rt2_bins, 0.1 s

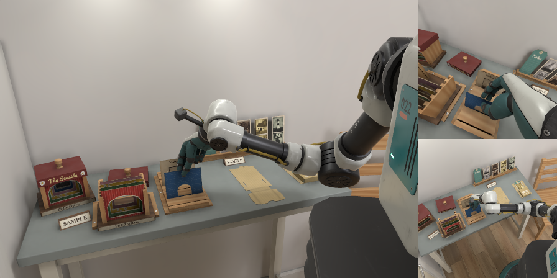R 473 -420 94, 30 26 -92, 48 -87 -9, 8, tips 15 35 124, 24 58 125, 7 59 125, -10 40 66, -21 39 60. Base. Camera 235 369 526, 18 -91 -38, -98 -19 -2

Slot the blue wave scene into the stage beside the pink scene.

0 128 128 128 128 128 128 246 128 131 128 128 124 128 128 125 128 128 128 128 128 128 128 128 128 128
